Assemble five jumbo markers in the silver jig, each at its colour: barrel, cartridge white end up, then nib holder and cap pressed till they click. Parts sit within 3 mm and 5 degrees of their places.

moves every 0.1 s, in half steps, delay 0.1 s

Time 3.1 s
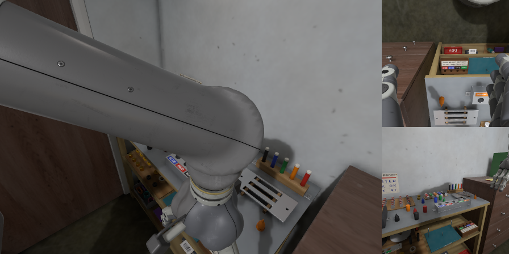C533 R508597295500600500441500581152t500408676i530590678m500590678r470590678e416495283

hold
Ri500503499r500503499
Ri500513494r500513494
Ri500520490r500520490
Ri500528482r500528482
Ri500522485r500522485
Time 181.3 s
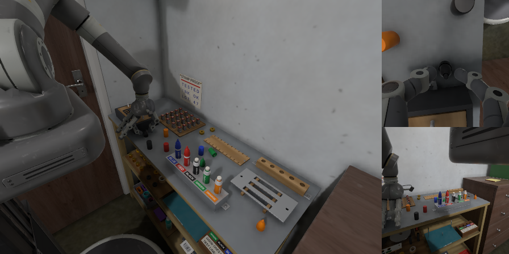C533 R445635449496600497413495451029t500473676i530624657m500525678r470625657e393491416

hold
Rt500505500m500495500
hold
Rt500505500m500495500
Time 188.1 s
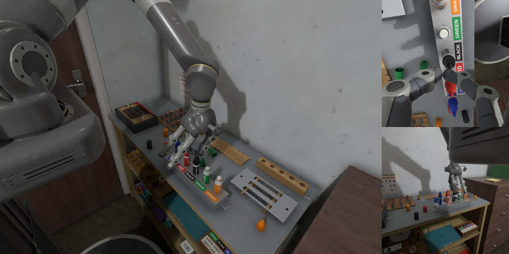C533 R508610380498600498413497450000t500483675i530623658m500506674r470624658e446471410

R499504496m500506504
Rt500497501m500505504
Rt500497500m500504504
Rt500498500m500504504
Rt500501500m500507503
Rt500514494i500496503m500489494r500496503
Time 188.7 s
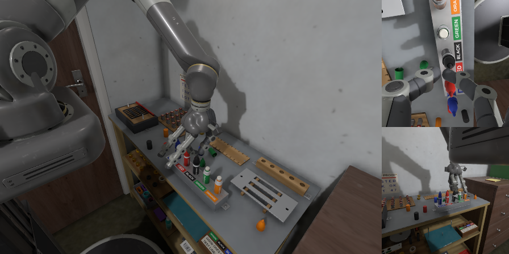C533 R508610380498600498413497450001t500480676i530625657m500504675r470624657e446471410

Rt500526487i500493506m500472482r500493506
Rt500532482i500493506m500462472r500492506
R502498496t500525486m500468478r500496504
R502492496t500509494i500501499m500489492r500501499
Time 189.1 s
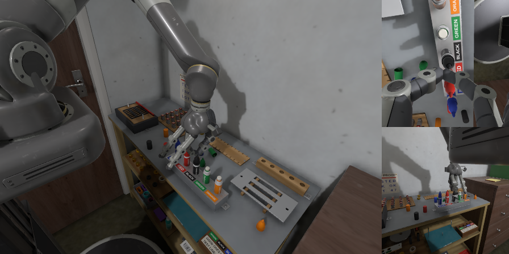C533 R508610380497600498413497450000t500486674i530619661m500503674r470619662e446471410

R500484497498500501500t500490500i500506495m500515502r500506495
R500480500500500503500t500483502i500507494m500525505r500507494
R500478497500500503500
R500480490t500489502
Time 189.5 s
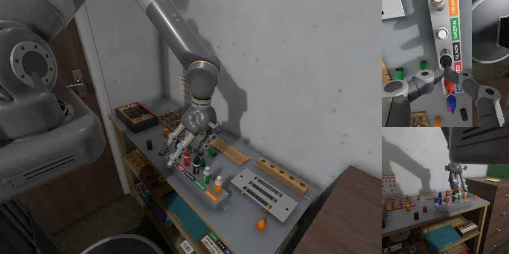C533 R508607379497600498413496450009t500481673i530622659m500513675r470622659e445470409

R500486490t500496501m500505501
Rm500501500
Rm500499500
R500500500t500501500
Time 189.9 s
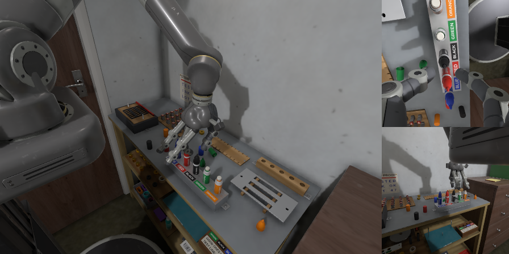C533 R508604378496600498413495450033t500471676i530624657m500527679r470625656e444468408

hold
R499500498500504500500
R500500500501508502500t500501500
R502500499500516503500t500502500m500499499
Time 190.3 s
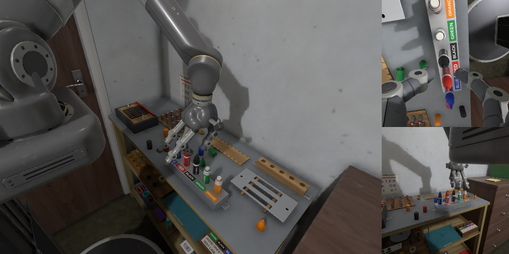C533 R508604378495600498412495453032t500471676i530624657m500526678r470625656e445467408

R502500499501524504500
R502502499501528504500m500499500
R503502500501532504500
R502502499501534504500e516506501
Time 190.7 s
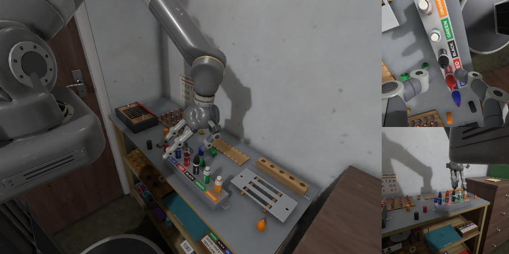C533 R508604378492600499405493470029t500473675i530624657m500525678r470625656e447468407

R500502500502534506500
R502502499502534506500
R502502499502532506500
R502502499501532504500
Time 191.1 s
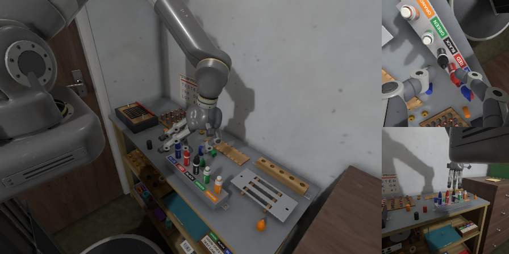C533 R508604378488599503401488499029t500473675i530624657m500525678r470625656e452468406

R500502500501534504500
R500500500502534506500
R502500499502534506500
R502502499502534506500
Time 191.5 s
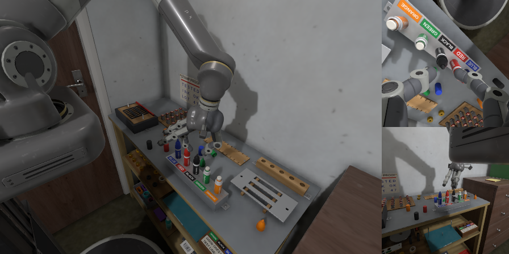C533 R508605378486599508405484525029t500473675i530624657m500525678r470625656e456467404

R499502498499532506500e514504495
R499502498499532506500
R502502499501534504500
R500500497502534506500
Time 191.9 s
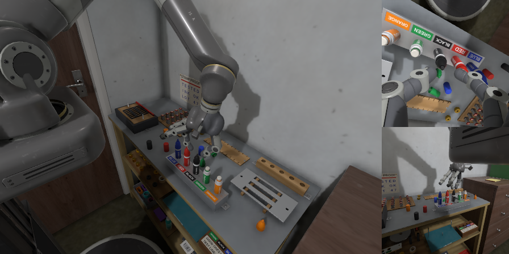C533 R508605378484598512415480549029t500473675i530624657m500525678r470625656e459467403

R500500497502534506500
R500502500501532504500
R500502500501528504500
R499502498502524503500e508502497
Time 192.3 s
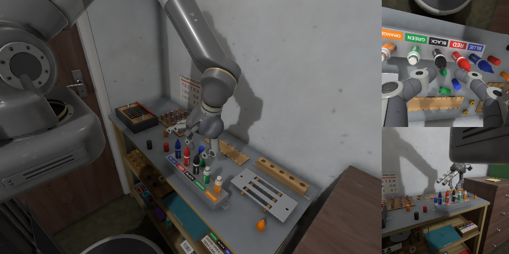C533 R508605377484597517431477568029t500473675i530624657m500525678r470625656e462466400

R500502497501518502500
R500500500500510503500
hold
R500500500500500500500
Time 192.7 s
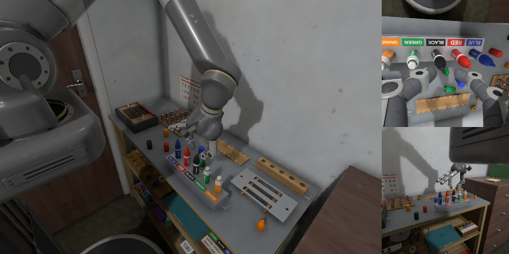C533 R508606377484597519438475574029t500473675i530624657m500525678r470625656e463466400

hold
hold
R500512497
R500522497
R502526499
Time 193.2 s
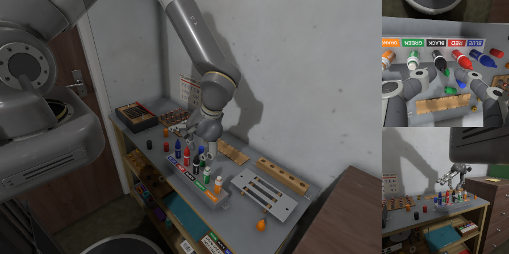C533 R508607377484597519437475574029t500473675i530624657m500525678r470625656e463467401

R501524502
R500518500
R500512500
R500508500
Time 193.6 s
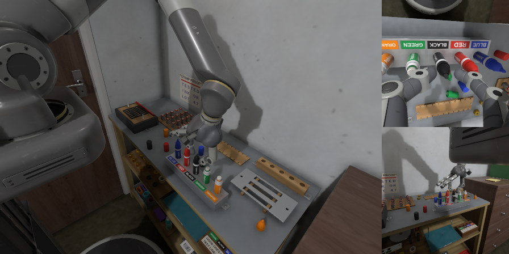C533 R509612377484597519438475574029t500473675i530624657m500525678r470625656e466471402

hold
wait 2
Rt500501500m500496499r500499501
Rt500509498i500496504m500484495r500496504
Rt500502500i500500501m500495499r500499501
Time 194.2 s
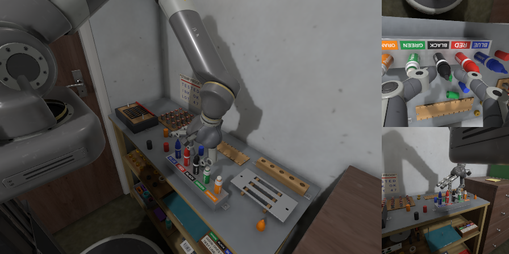C533 R509613377484597519437475574027t500473675i530624657m500524678r470625657e467472402

Rt500511497i500495504m500485495r500497502
Rt500499501i500502498m500505502r500502498
Rt500499501m500506502
R498498501i500503497m500507503
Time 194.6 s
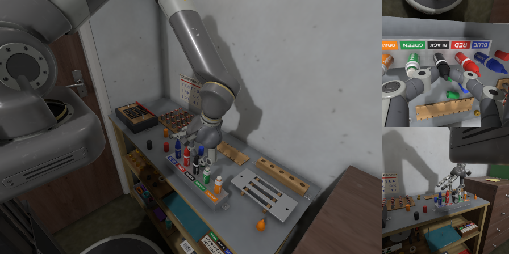C533 R509613377484597519437475574019t500477675i530620661m500519677r470624658e467471402

R497498502i500505496
R496500505i500505496m500501500
R495500506i500505496m500499499
R495500506
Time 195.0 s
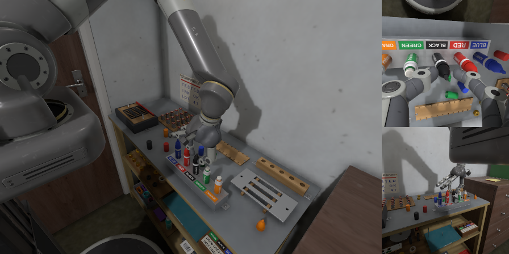C533 R508613378484597519437475574023t500476676i530624658m500522678r470625657e466471402

R495500506
Rt500501500
hold
Rt500503499i500502498
hold
R497500502
R495502504t500504499
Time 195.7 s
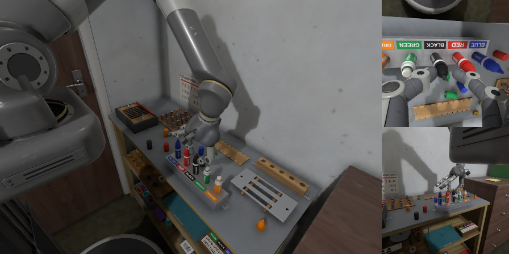C533 R507613379484597518438476574024t500474676i530623659m500522678r470625657e465471402

R495502506
R493502508
R493504508t500505499
hold
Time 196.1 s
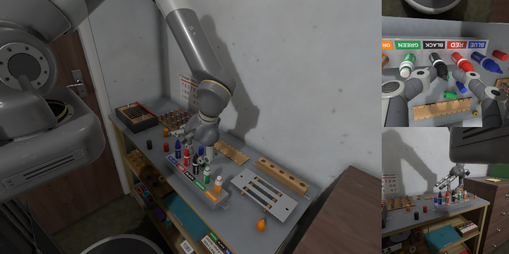C533 R507613379484597518438476574024t500475676i530623659m500522678r470625657e464471402

hold
R498502501
R502502496t500506499
R505500494
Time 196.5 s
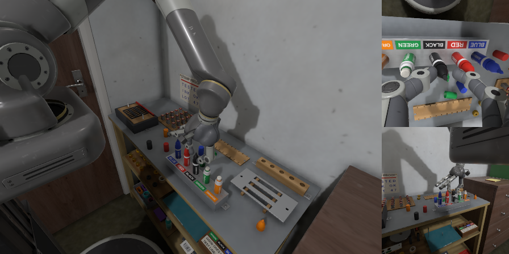C533 R507613379484597518438476574024t500475676i530623659m500522678r470625657e464471402

R506500491t500505499
hold
hold
Rt500498500
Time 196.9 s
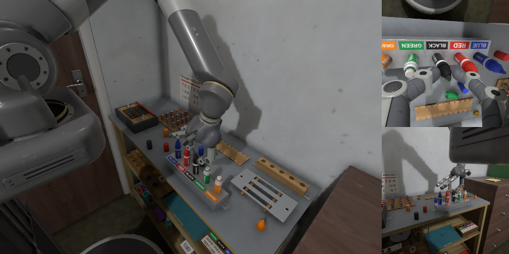C533 R508613378484597519437475574019t500479675i530623659m500522678r470625657e466471402

Rt500497500
Rt500493500m500503500
R502498499
R503496498
R502480499
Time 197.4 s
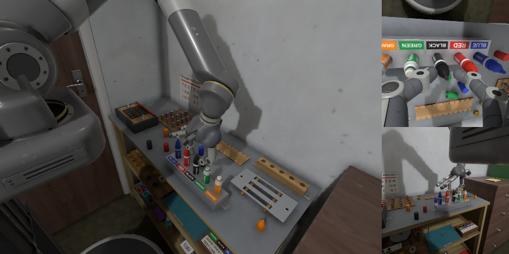C533 R508612377484597519437475574028t500473675i530623659m500524678r470625657e466471402

R502462506499500498500
R510464530494500495500
R519482556491500492500e446498525
R525524569487500490500
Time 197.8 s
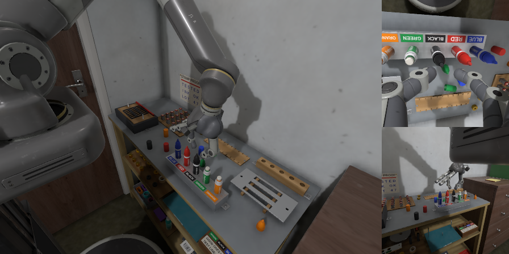C533 R511606384488598515437480575029t500473675i530623659m500525678r470625657e458467403

R525562566484502489500
R520576553487502490500
R513574538491500492500
R507560522495500494500
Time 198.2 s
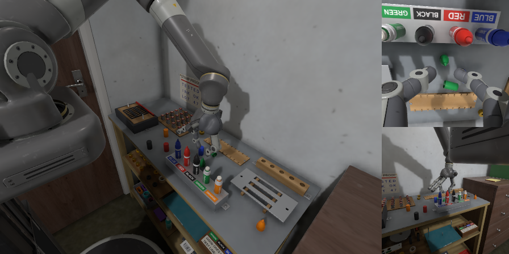C533 R515619395494600506436491577029t500473675i530623659m500525678r470625657e454477411

R503544510496500495500
R500522503
R500506500500500497500
hold
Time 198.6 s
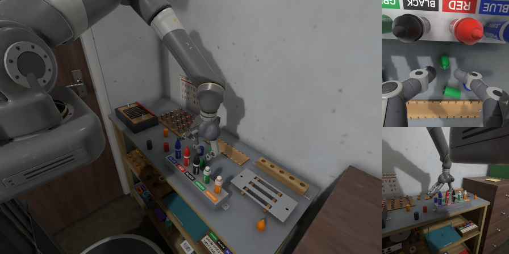C533 R516627397497600503436495577029t500473675i530623659m500525678r470625657e454485415

hold
R500512500
R500526500e508526507
R500532500
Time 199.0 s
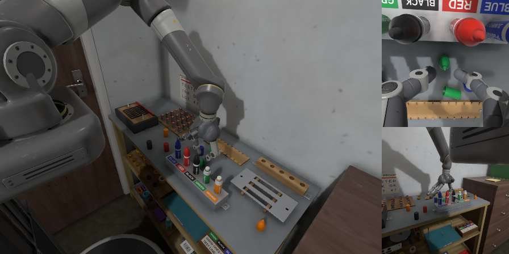C533 R516629397497600504436495577029t500473675i530623659m500525678r470625657e454488416

R500530500
R502522499
R502516499
R500508500
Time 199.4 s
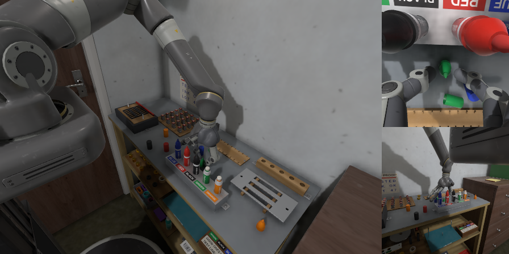C533 R516635397497600504436495577029t500473675i530623659m500525678r470625657e456492416

hold
hold
R500500500t500503500i500502498m500496500
Rt500504500m500495500
hold
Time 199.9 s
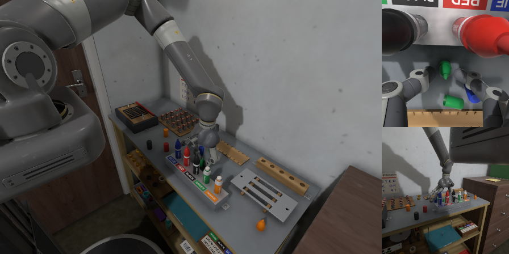C533 R516635397497600504436495577027t500474675i530622659m500523678r470625657e456492416

Rt500504500m500495500
Rt500504500m500495500
Rm500495500
Rt500504501m500495500
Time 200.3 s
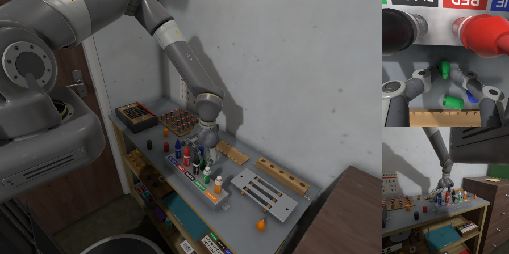C533 R516635397497600504436495577016t500478676i530622660m500518678r470625657e456492416

Rt500502499i500502498m500494498r500498501
Rt500507498i500498501m500488495r500493506
Rt500510496i500494505m500483492r500493506
R500498500t500510496i500492506r500492506
R500486500t500512495i500494505m500483493r500492506
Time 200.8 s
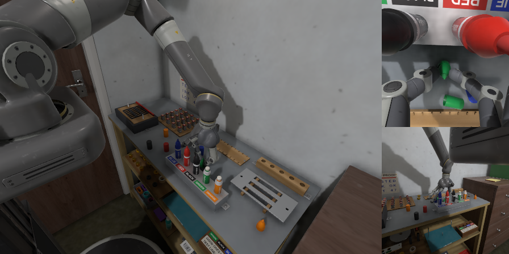C533 R516635397497600504436495577013t500479676i530616665m500515677r470619662e456492416

R500470500t500508497m500490496r500492506
R500448500t500505499i500502498m500494499r500492505
R500430500i500504497m500499500r500494504
R500418500500496500500t500502500i500503498m500497499e469446486
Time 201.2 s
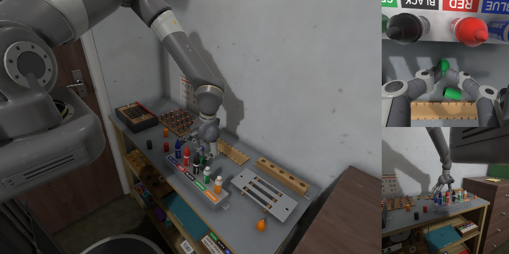C533 R516626397497600504436495577004t500483674i530611668m500510676r470609669e454487415

R500414497500490500500t500504499i500499501m500494498e466446485
R500420490498480501500t500505498i500499501m500493497r500498501
R503432480498470501500t500506498m500492497r500497502
R502448466498468501500t500506498m500491497r500496502
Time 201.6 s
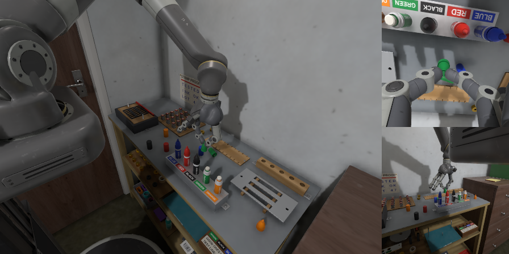C533 R516607395497600503425495566003t500483675i530612667m500509676r470606671e447472410

R502460456500468500500t500507498i500499500m500490496r500495502
R502476449500468500500t500508497i500498501m500489495r500495503
R502488443498468501500t500509497i500498501m500487495r500495503
R503498440498468501500i500493504r500495503
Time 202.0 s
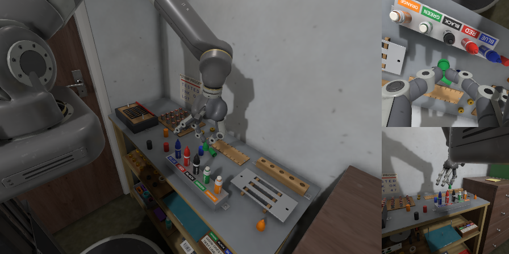C533 R516600383496600502411495545002t500484675i530611668m500509676r470601674e449466406

R503504440500468500500i500492505r500495502
R501512442500470500500t500509497i500492505m500486494
R503516448500474500500i500494503r500498501e529514498
R502518459498480501500
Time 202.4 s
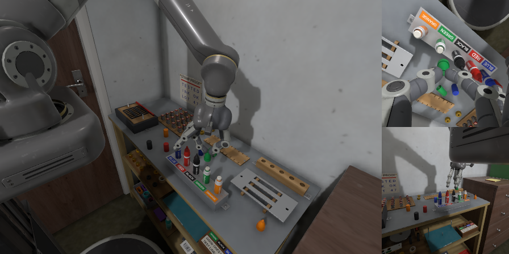C533 R517603371495600502403495524001t500484675i530602673m500508676r470596676e455467405

R501514474498488501500
R500508487499494498500t500510496i500496502r500499500
hold
hold
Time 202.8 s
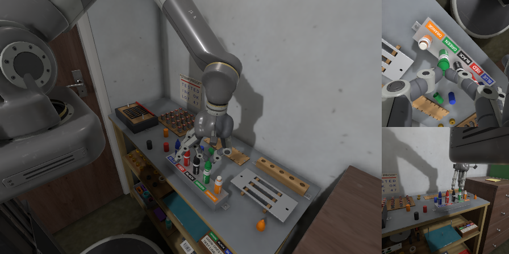C533 R517605367495600501402495518001t500484675i530598675m500508676r470595676e458469405

hold
R500502500
R497504500
R497508500
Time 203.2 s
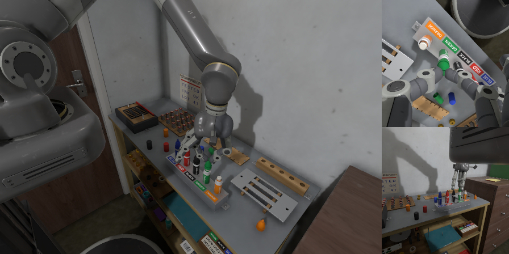C533 R517605367496600500402496518001t500484675i530597676m500508676r470595676e458469405

R500512500
R500512500
R500512500
R500510500
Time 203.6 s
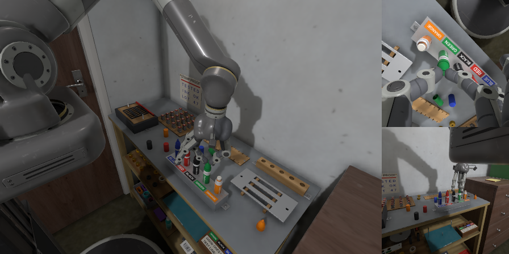C533 R516607367496600500402495518001t500484675i530597676m500508676r470595676e459470405

R500506500
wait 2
Rt500505498i500499500m500493497
Rt500499500i500499500m500499500
Rt500498500i500501500m500501500
Rt500497500i500501500m500503500
Rt500496500m500504500
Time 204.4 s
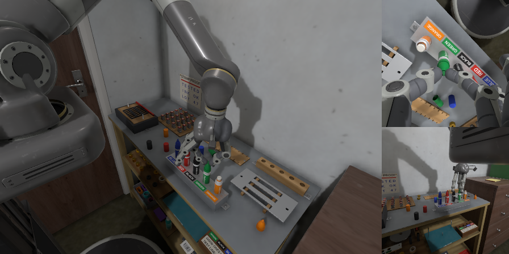C533 R516608367496600501402496518005t500482675i530597676m500510677r470595676e459471405

Rt500492500i500508496m500511500r500509496
Rt500491500i500516491m500512501r500519490
Rt500495500i500516490m500509501r500520489
Ri500513491r500517488
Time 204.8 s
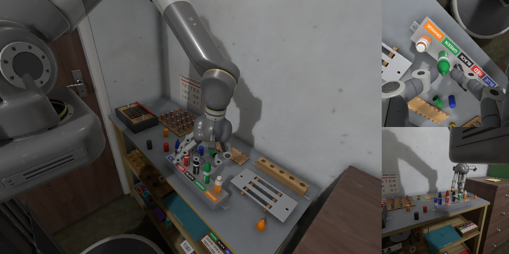C533 R516609367496600500402496518022t500475675i530607671m500520677r470607670e459471405

Rt500501501i500510492m500502501r500513490
R500502500i500511491r500509492
R502506499i500509493r500506495
R503508500
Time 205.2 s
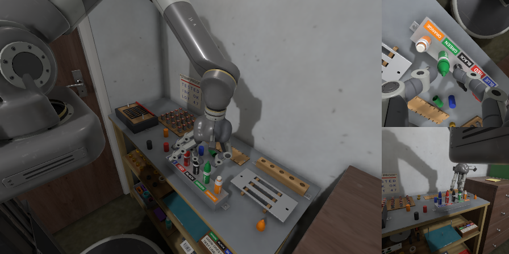C533 R517609367496600500402496518025t500475676i530622659m500523678r470623658e460472406

R504510502
R501510502r500501499
hold
hold
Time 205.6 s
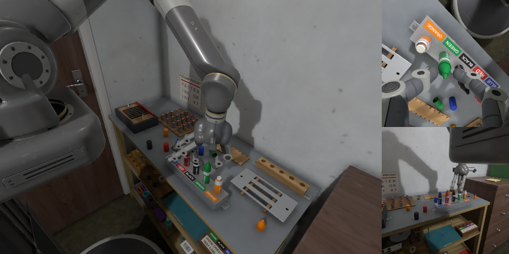C533 R517611367495600500402495518025t500475676i530625657m500523678r470624657e461473406

hold
R500496497
R500494497
hold
hold
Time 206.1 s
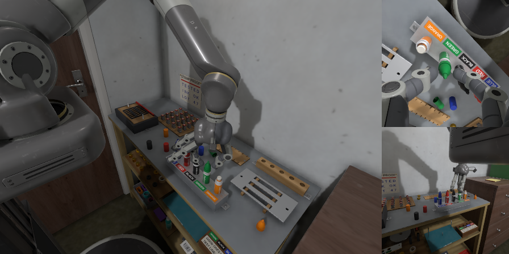C533 R517610367496600501402496518025t500475676i530624657m500523678r470625657e461473406

hold
Rt500506500m500495500
hold
Rt500506500m500495500
Rt500506500m500495500
Rt500501500m500498500
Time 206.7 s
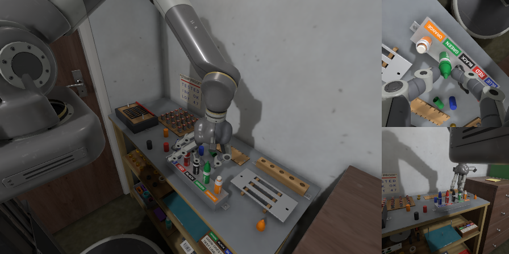C533 R517610367496600501402496518016t500480676i530624657m500519678r470625657e461473406

Rt500505498i500499501m500492497r500498502
R500502500t500507497i500498502m500490496r500496504
R500504500i500497502r500495505
R500504500t500506498i500497502r500495504
R500508500r500499501
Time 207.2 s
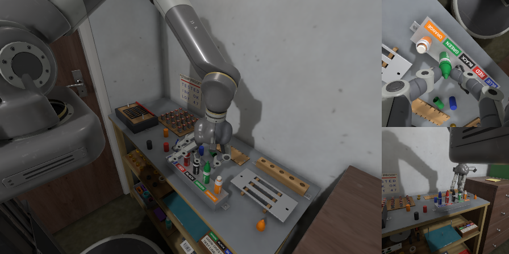C533 R517610367496600501402496518012t500482676i530622660m500517678r470621660e461473406

R500510500i500497503
R499512498
R499514498
R500516500i500500499
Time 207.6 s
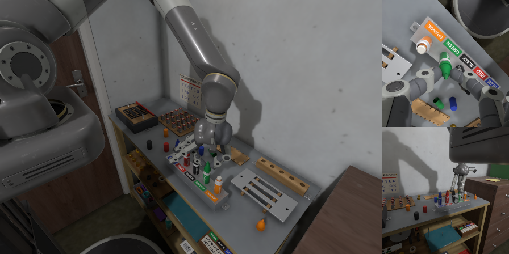C533 R517611367496600501402496518012t500482676i530619662m500517678r470620661e461473406

R498518501
R497520500
R497518500
R498518501
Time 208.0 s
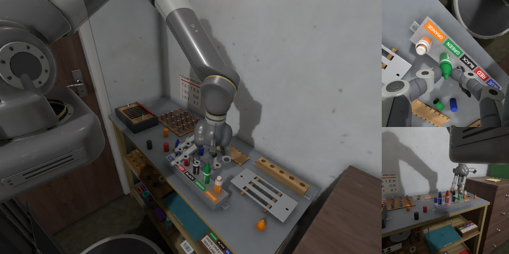C533 R517613367496600501402496518012t500483675i530615665m500518677r470621661e462474406

hold
hold
R497510500t500504499i500505496m500493499
R497504500t500501500i500502499m500497500
R498504501t500499500i500501500m500501500
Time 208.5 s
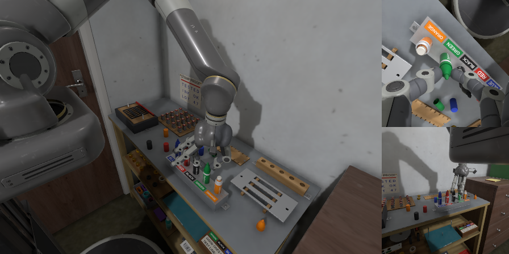C533 R517612367496600501402496518013t500483675i530615665m500519677r470621661e462474406

Rt500498500m500502500
Rt500497500i500499501m500503500
Rt500495500m500504500
Rt500492500i500505496m500506500r500502498
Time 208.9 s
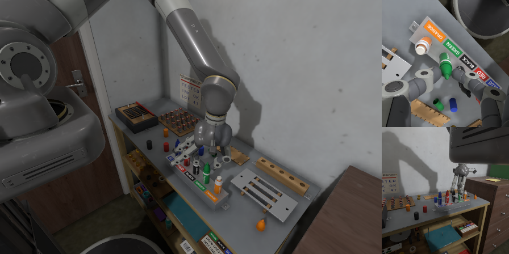C533 R517613367496600500402496518018t500480675i530615665m500521678r470621661e462474406

Rt500492500i500507494r500503497
Rt500495500i500507494m500502500
R499496498i500505495r500504496
R499480498i500505496
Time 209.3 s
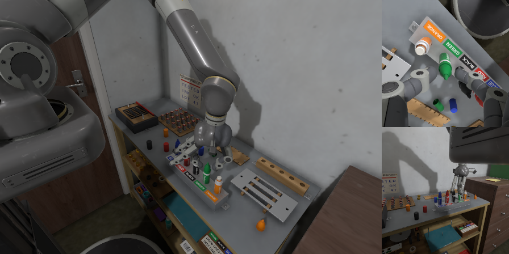C533 R517613367496600500402496518030t500473676i530619662m500526678r470620661e462474406

R503462498
R516444485500496500500
R533440470501494502500i500505496e504476482
R552464453501494502500
